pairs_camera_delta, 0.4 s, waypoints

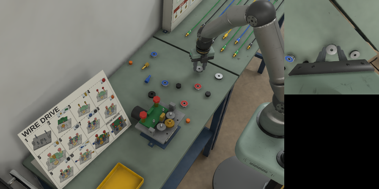R 292 -137 1663, 1 63 78, 98 -14 11, 36. Base. Camera 1249, -1 -63 -78

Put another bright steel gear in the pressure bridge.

position x=-73 y=+41 z=-129 rotation rx=-0.2 ry=-10.9 rz=-13.9 grip=-36 | base forward=+0 left=+0 turn_left=+0.0
